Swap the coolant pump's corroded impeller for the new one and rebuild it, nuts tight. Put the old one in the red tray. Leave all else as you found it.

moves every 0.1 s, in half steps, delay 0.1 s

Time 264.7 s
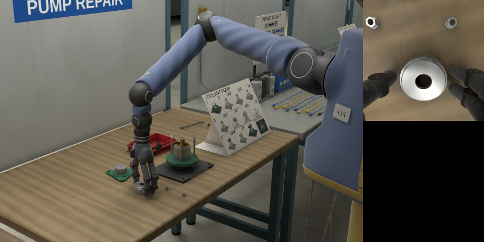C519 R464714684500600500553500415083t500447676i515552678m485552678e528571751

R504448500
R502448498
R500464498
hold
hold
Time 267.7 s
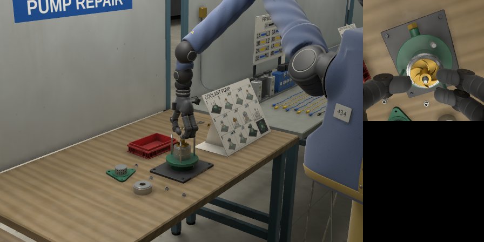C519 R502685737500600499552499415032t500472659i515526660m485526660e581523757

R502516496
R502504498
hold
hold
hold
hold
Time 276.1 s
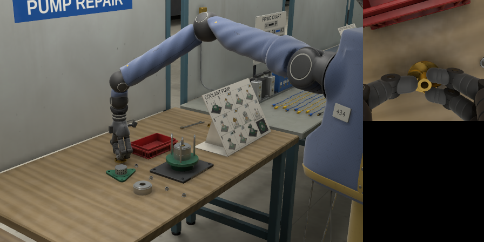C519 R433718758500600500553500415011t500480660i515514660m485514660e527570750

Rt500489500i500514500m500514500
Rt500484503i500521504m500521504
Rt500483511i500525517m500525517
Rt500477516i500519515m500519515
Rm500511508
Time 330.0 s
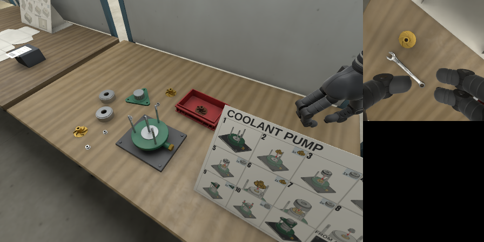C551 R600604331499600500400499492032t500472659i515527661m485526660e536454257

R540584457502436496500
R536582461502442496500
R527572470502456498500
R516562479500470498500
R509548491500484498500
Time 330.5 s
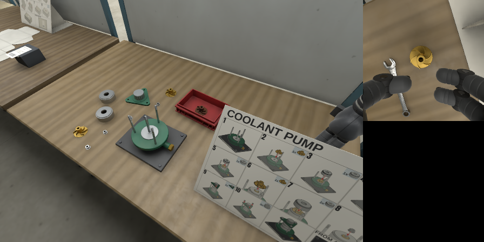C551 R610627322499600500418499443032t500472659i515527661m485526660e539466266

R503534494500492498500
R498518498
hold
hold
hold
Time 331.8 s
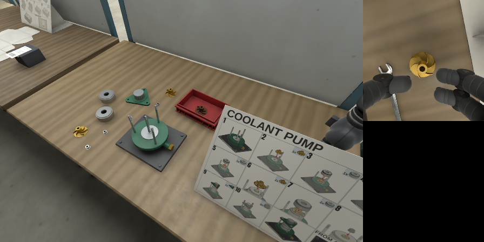C551 R611632321500600500420500440032t500472659i515527661m485526660e540470267

R512532495
R508544497
R500542498
R498534500
R496526498
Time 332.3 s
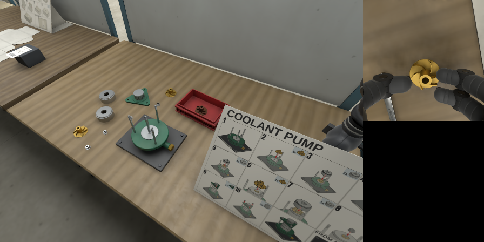C551 R613642321499600500420499440032t500472659i515527661m485526660e541477270

R496512500
hold
hold
hold
Rt500506500i500494500m500495500
hold
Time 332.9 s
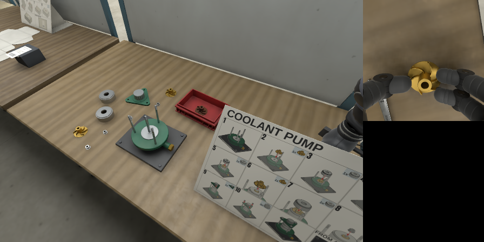C551 R613644321500600500420500440032t500472659i515526661m485526660e542479271

Rt500505500i500494500m500495500
Rt500503500i500494500m500495500
Rt500502500i500494500m500495500
Rt500503500i500494500m500495500
Rt500503500i500494500m500495500
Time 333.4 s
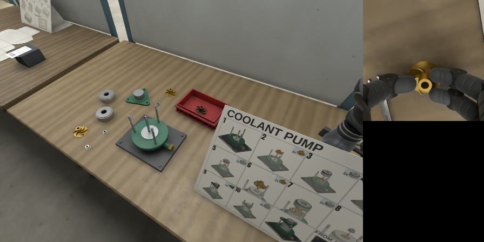C551 R613644321500600500420500440016t500479659i515517661m485518660e542479271

Rt500504500i500494500m500495500
Rt500504500i500499500m500495500
Rt500499500i500500499m500495500
Rt500501498i500497498m500499499
Rt500503498i500495498m500499498
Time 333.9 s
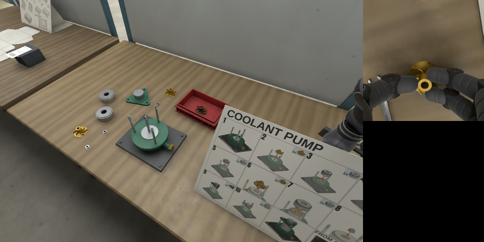C551 R613644321500600500420500440010t500481660i515513661m485513661e542479271

R498490498i500496498
R500476498i500497499m500498499
R500460498
R498450498
R498458498
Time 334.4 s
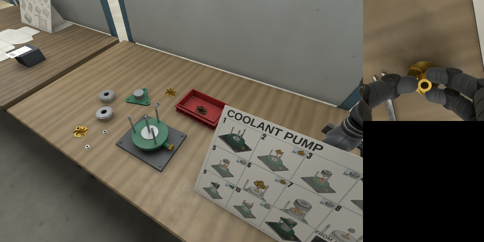C551 R613638320500600500420500440009t500482659i515512661m485513660e541474269

R498476498t500504498i500496498
Rm500497498
hold
hold
R498468500
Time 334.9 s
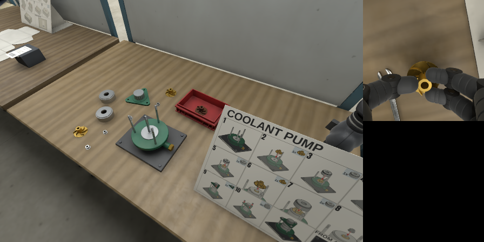C551 R613636320500600500420500440008t500482659i515512661m485513660e540473269

R498436498e495478488
R498404496
R496392496
R498382498
R498384500
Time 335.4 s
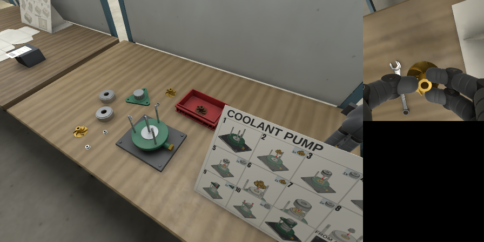C551 R613616320500600500420500440008t500482659i515512661m485513660e537461264

R500384500
R500384500
R498382500
R492382497
R470392499500502500500
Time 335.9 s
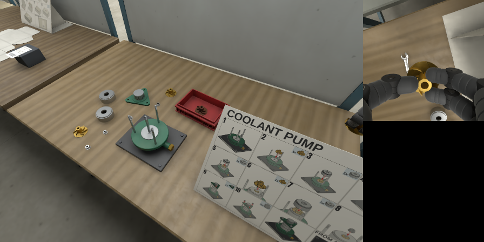C551 R613586320500600500420500440008t500482659i515512661m485513660e529443259

R442410501500504500500
R413444504500506502500
R395474505500508502500
R385494508500508502500
R383498506500508502500
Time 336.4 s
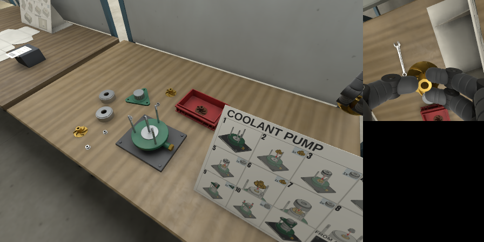C551 R590571321501600500417501445008t500482659i515512661m485513660e517424250

R383498506500506502500
R383496506500506502500
R383496507500508502500
R383498507500508504500
R385496506500508504500
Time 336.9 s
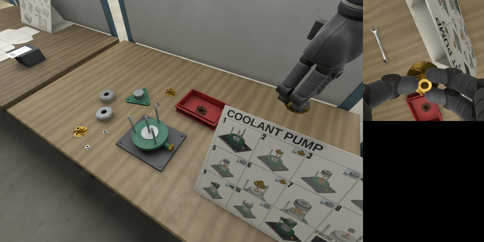C551 R563571323501600500414501450008t500482659i515512661m485513660e512417244

R385498506500506502500
R385498506500506502500
R389496506500506502500
R401496505500506502500e526522478
R417498505500506502500e551548464
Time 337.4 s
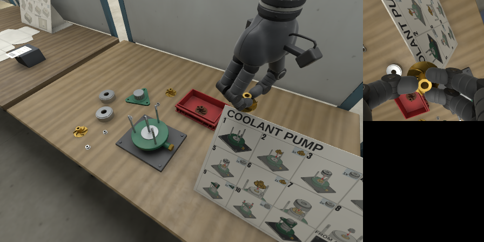C551 R534571325501600500411501455008t500482659i515512661m485513660e508413239

R440500503e557556469
R456498500500502502500e548550480
R474496500500502502500e531532493
hold
hold
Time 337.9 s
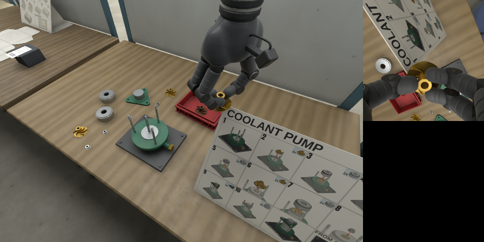C551 R522571325500600501409500458008t500482659i515512661m485513660e518423231

hold
hold
B505508510
B512520528
B518532544
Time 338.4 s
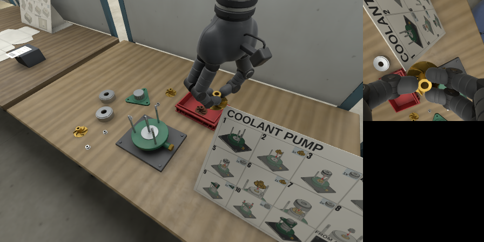C551 R514572330499600501411499455008t500482659i515512661m485513660e512423236

B521539554
B522540554
B519533544
B512520527
hold
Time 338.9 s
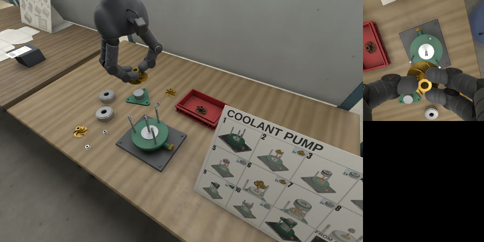C551 R466570351501600500419501441008t500482659i515512661m485513660e483423258

hold
hold
hold
hold
hold
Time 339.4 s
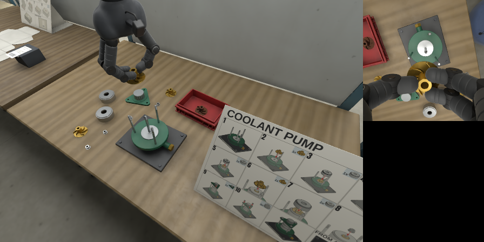C551 R468571352500600500420500441008t500482659i515512661m485513660e483423258

hold
hold
hold
hold
R499518494
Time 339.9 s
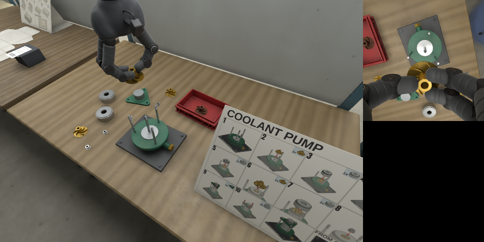C551 R468571352500600500419500441008t500482659i515512661m485513660e483423258

R501544490
R505570488
R507582489
R505588486
R505584484
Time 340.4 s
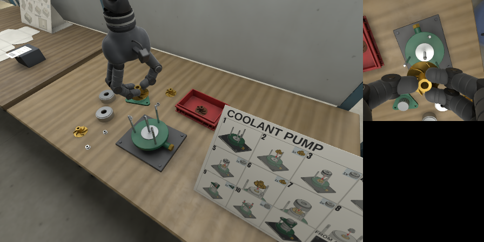C551 R469587349499600500420500441008t500482659i515512661m485513660e487430263

R503570488
R501554492500500498500
R498540496
R498530496
R498516498
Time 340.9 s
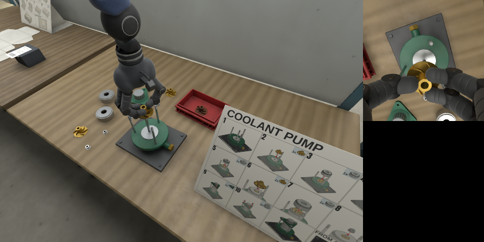C551 R470603348500600500420500441008t500482659i515512661m485513660e492439271

hold
hold
hold
hold
hold
R498498500
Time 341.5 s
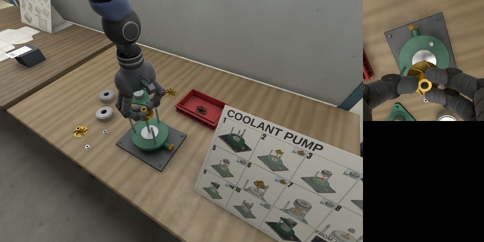C551 R470605347500600500420500441008t500482659i515512661m485513660e492440272

R496498500
hold
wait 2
R498498498
R500504498
R500508500
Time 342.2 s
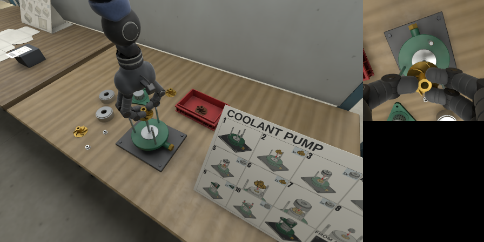C551 R469605348500600500420500441008t500482659i515512661m485513660e492440272

R498508500
R498508500
R498508498
R498508498
R498508498
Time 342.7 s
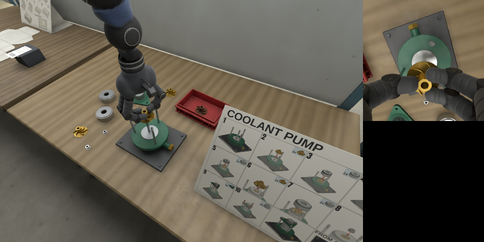C551 R470608348500600500420500441008t500482659i515512661m485513660e493442274

R498508498
R498508498
R498510498
R498508498
R500504498
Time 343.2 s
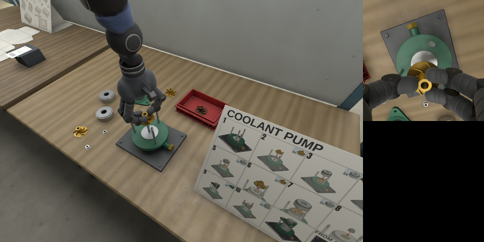C551 R469611348500600500420500441008t500482659i515512661m485513660e493444276

hold
hold
R498496500
R498500500
R498520498
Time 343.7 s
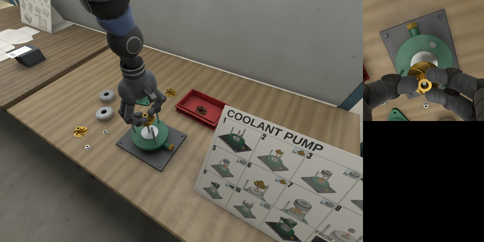C551 R470612348500600500420500441008t500482659i515512661m485513660e493444276

R498542498
R498554500
R500552500
R500542500
R498532498
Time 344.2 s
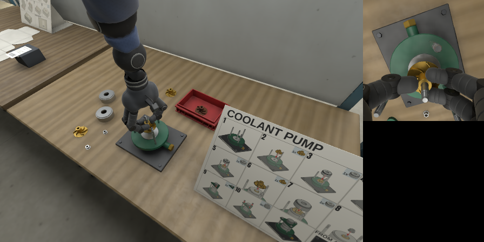C551 R470623348500600500420500441008t500482659i515512661m485513660e495451282

R498516498
hold
hold
hold
R498498498
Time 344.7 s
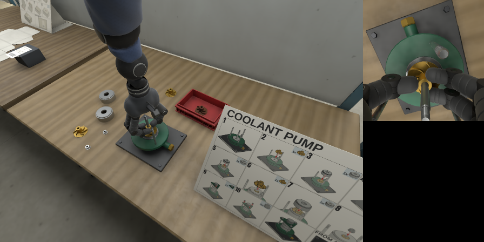C551 R470627348500600500420500441008t500482659i515512661m485513660e496454285

R498500498
R498504500
R500506500
R500508498
R498510498
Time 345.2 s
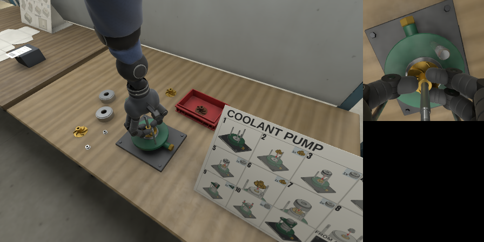C551 R470629348500600500420500441008t500482659i515512660m485513660e496455286

R498506498
R498496498
hold
hold
hold
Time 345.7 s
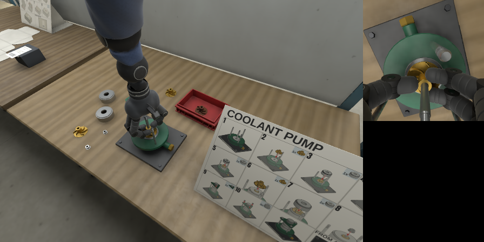C551 R469629348500600500420500441008t500482658i515511660m485513660e496455286

hold
hold
Rt500502499i500498499
Rt500501500i500499500m500499500
Rt500499500i500501500m500501500
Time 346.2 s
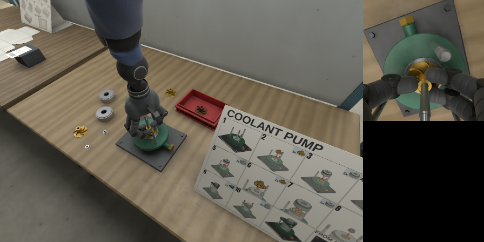C551 R469629348500600500420500441008t500482659i515511660m485513660e496455286

Rt500498500i500503500m500503500
Rt500496500i500504500m500504500
Rt500495500i500506500m500506500
Rt500488500i500515500m500513500
Rt500484503i500521504m500520504
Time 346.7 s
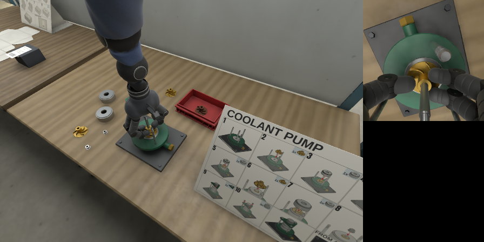C551 R469629348500600500420500441019t500476659i515517660m485519660e496455286

Rt500483512i500526516m500525517
Rt500476517i500525517m500525517
R498500498t500484513i500524515
Ri500528511
Rt500495502i500530508
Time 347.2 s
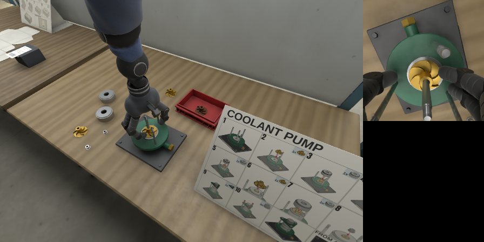C551 R470629348500600500420500441082t500447677i515550678m485552678e496455286

Ri500505500
Rt500486499i500501499
Rt500496499i500500499
Rt500504499
hold
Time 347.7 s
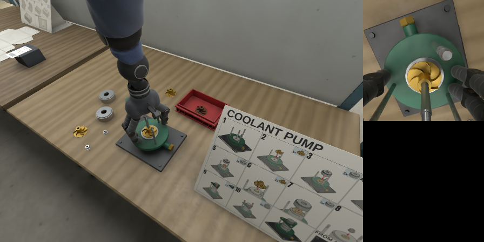C551 R470629348499600499420499440092t500438677i515552678m485552678e496455286

Rt500506500
Rt500502500i500499500m500499500
Rt500502500i500500501m500501500
Ri500501501
R498494500m500501501
R498472500
R498444498
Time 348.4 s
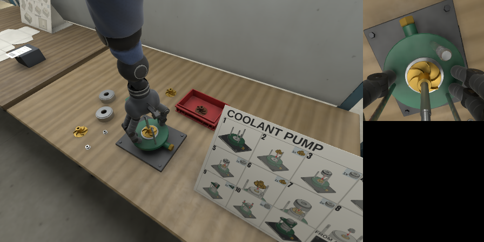C551 R469629348499600499420499440085t500446676i515552678m485553678e496455286

R498416496
R498400496
R496394500
R489400511
R467432535
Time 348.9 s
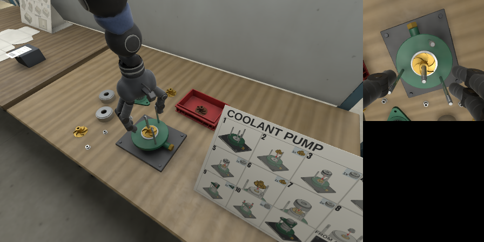C551 R469608348500600501420501441085t500446676i515553678m485553679e492441275

R442464559
R427488574
R423498577
R421502577
R423504573e497558580
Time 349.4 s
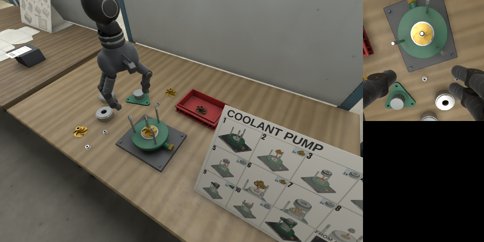C551 R456599363500600500420500441085t500446676i515553678m485553679e489442284

R425512572
R427524570
R432534568
R432542568
R434544566
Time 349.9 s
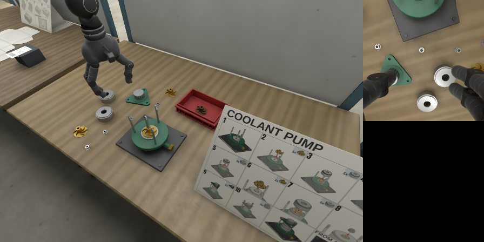C551 R436604382500600499420500441085t500446676i515553678m485553679e487458305

R434544562
R434544562
R436544561
R445542553
R454538542
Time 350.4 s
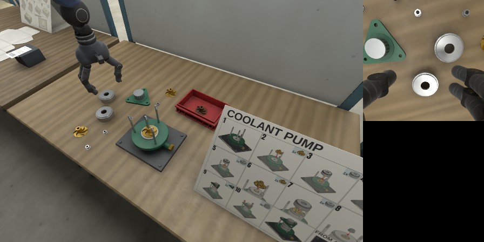C551 R419617400500600499420500440085t500446676i515553678m485553679e483485324

R461536535
R469542527
R478546518
R487542509
R494530503
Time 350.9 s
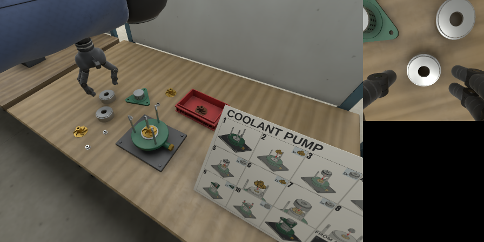C551 R410630410500600500420500440085t500446676i515553678m485553679e481521332

hold
R498500496
hold
hold
hold
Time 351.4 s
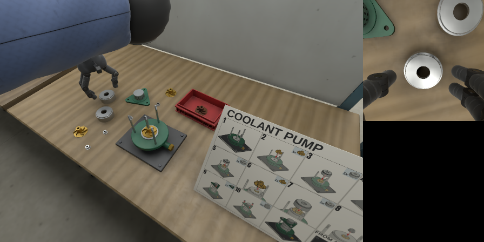C551 R409633410500600500420500440085t500446676i515553678m485553679e480524332

hold
R502496496
hold
R502496496
hold
hold
